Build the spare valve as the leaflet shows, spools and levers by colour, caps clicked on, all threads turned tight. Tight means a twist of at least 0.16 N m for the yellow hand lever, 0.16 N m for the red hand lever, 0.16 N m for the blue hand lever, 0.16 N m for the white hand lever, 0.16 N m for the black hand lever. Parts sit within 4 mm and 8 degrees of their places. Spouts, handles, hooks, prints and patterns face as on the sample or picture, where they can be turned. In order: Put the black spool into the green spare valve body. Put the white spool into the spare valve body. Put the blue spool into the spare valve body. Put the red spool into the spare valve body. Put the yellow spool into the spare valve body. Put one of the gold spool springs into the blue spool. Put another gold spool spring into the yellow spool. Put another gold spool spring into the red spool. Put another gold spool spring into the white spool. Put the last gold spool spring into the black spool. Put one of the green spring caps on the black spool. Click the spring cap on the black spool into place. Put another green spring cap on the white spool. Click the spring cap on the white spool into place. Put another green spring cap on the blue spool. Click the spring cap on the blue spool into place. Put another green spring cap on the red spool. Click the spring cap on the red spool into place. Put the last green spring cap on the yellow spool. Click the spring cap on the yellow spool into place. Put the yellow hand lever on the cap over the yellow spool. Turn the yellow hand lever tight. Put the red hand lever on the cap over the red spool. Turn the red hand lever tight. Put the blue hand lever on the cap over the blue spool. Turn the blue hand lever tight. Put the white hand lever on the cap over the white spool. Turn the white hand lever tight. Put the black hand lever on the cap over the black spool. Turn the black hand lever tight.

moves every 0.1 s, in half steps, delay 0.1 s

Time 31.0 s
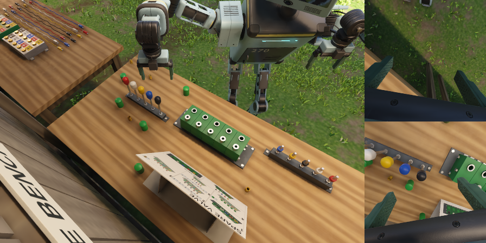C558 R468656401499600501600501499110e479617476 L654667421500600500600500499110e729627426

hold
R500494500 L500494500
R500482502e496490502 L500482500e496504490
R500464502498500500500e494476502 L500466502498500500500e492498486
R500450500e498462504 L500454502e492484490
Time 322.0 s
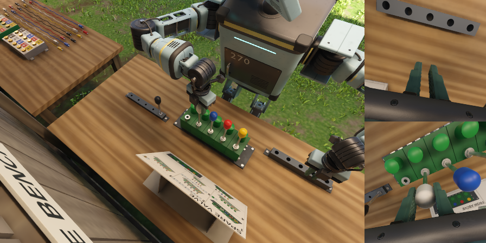C558 R512670368501600500558500419030e458619423 L613686303500600500580500441014e684630330

R496500498502608502500
R494500498504600502500e502486500
R494500500504564502500
R496500500502524502500
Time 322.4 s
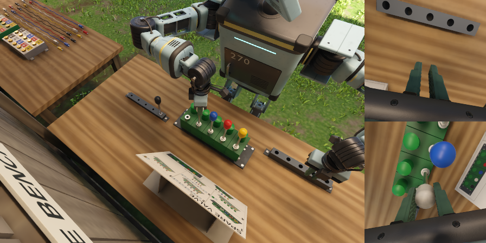C558 R512670368501600499478499402030e458617424 L613686303500600500580500441014e684630330

hold
R496500500502500500500
R496500500502492500512
R496500500502454500500
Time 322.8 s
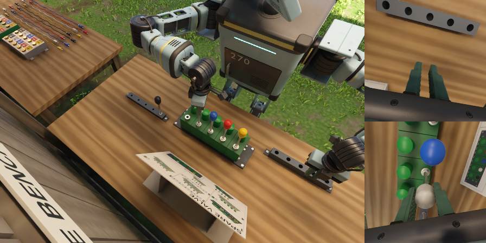C558 R512670368500600499474499404032e458617424 L613686303500600500580500441014e684630330

R498500500500412500500
R500500500498394500500e500508498
R500500500498392500500
R500500500498392500500
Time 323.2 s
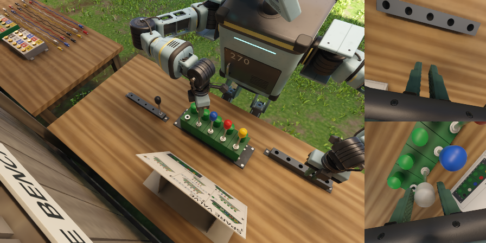C558 R512671368500600500527500404042e458618423 L613686303500600500580500441014e684630330

R500500500498392500500e500504500
R500500500500390500500
R500500500500390500500
R500502500498392500500
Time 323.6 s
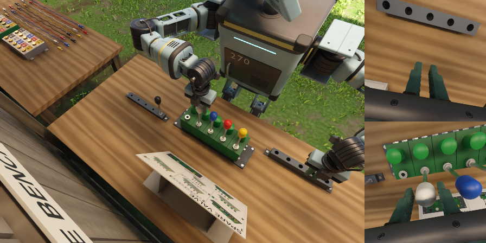C558 R512670368500600500589500454042e458620423 L613686303500600500580500441014e684630330

R500500500498392500500e498506500
R500500502498392500500
R500500500498392500500
R500500500498392500500e500504500
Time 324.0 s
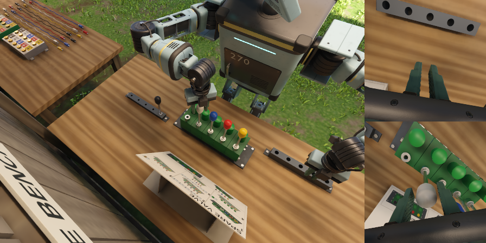C558 R512671368500600500594500533042e458622423 L613686303500600500580500441014e684631330

R500500500498392500500
R500500500498392500500
R500500500498392500500
R500500500498390500500e500502500
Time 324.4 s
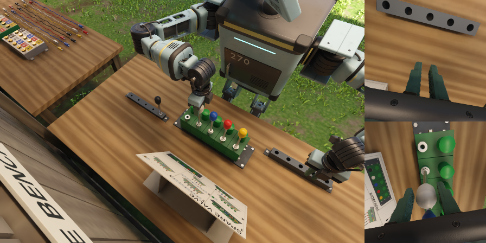C558 R512670368500600500541500591042e458624423 L613686303500600500580500441014e684630330

R500500500498392500500
R500500500500392500500
R500500500500406500460
R500500500500482500460e500496502
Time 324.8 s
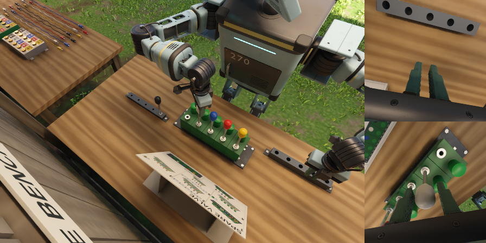C558 R512670368500600500460500592042e458625422 L613686303500600500580500441014e684630330

R500500500500562500462
R500500500502600500500
R500500500502606500500
R500500500502608500500e500490500
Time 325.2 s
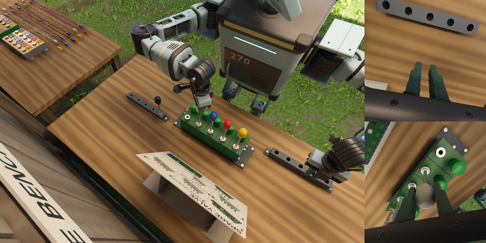C558 R512670368500600500483500599030e458625423 L613686303500600500580500441014e684630330

R500500500502608500500
R500500500504608500500
R500500498504606500500
R500500498504606500500e502490498
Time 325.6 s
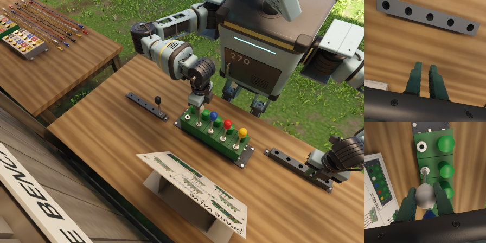C558 R512670368500600499560501580030e458623423 L613686303500600500580500441014e684630330

R500500498504606498500
R498500498502606498500
R498500498502608498500e500492502
R498500498502608498500
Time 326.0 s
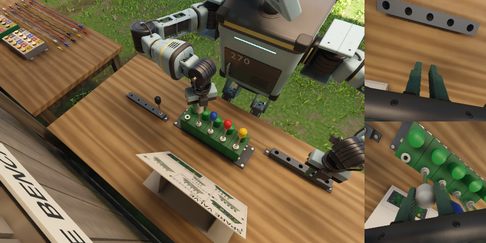C558 R512670368500600500599501513030e458622423 L613686303500600500580500441014e684630330

R498500496502608498500
R498500496502608500500e500490500
R496500498502606500500
R496500498502606500500
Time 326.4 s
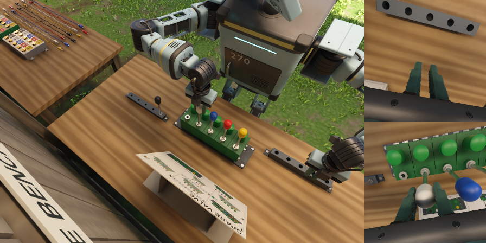C558 R512671368500600500578500437030e458620423 L613686303500600500580500441014e684630330

R496500498502608502500
R496500498502608502500e502486500
R496500498504600502500
R494500500504564502500
